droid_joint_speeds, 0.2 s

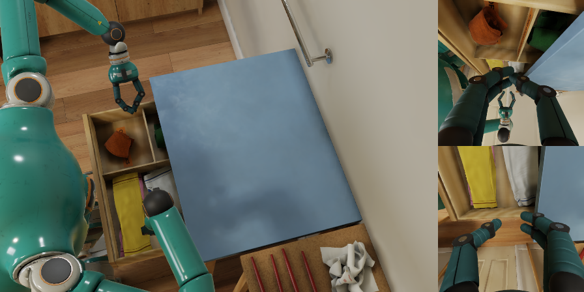R joints 102 59 -76 138 84 -86 101, 332 -110 821, 1 0 -100, 100 1 1, 32, tips 0 -25 145, 12 24 146, -12 24 147. L joints 109 116 -121 124 -33 44 -12, 320 296 813, 2 -72 -70, 100 6 -3, 0, tips 0 5 144, 12 -3 146, -12 -4 146. Torso joints 389. Base. Camera 324 -467 2180, 15 38 -91, 96 -26 5

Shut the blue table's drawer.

[0.00, 0.00, 0.00, 0.00, 0.00, 0.00, 0.00, 0.75, 0.000, 0.000, 0.000, 0.000, 0.000, 0.000, 0.000, 0.000, 0.000, -0.12, 0.07, 0.46, 0.42, -1.23, -0.11, 1.29, 1.00, 0.000, 0.000, 0.000, 0.000, 0.000, 0.000, 0.000, 0.006, 0.000, 0.000, 0.000, 0.000, 0.00]
